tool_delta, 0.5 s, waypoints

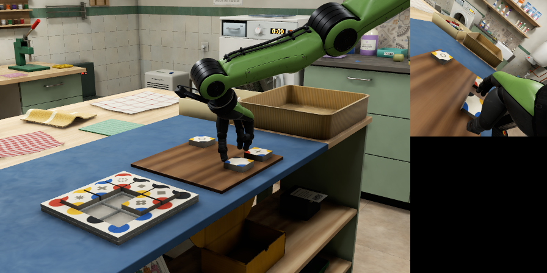R 68 353 1044, 5 100 3, 59 -6 80, 66, tips 15 6 124, 24 87 125, 7 88 125, -10 40 66. Base. Camera 411, 0 29 96, 100 0 0

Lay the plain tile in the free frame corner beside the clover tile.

R500498501500500500499t500500500m500500500r500500500 B479500499
